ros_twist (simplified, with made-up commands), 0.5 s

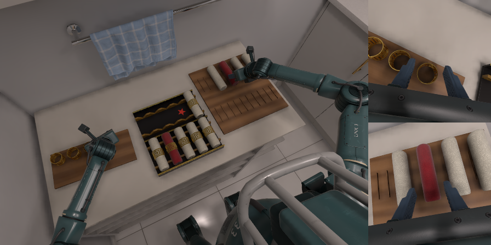R 647 -340 81, 58 -1 -82, -2 -100 0, 54. L 614 321 77, 64 11 -76, 17 -99 0, 55. Base. Camera 168 171 893, 40 -20 -90, -44 -90 0

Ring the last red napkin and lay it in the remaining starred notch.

right_twist: {linear: {x: -0.014, y: 0.004, z: -0.079}, angular: {x: 0.00, y: 0.00, z: 0.00}}
right_gripper: {position: 0.054}
left_twist: {linear: {x: -0.001, y: -0.002, z: -0.079}, angular: {x: 0.00, y: 0.00, z: 0.00}}
left_gripper: {position: 0.055}
cmd_vel: {linear: {x: 0.000, y: 0.000}, angular: {z: 0.000}}
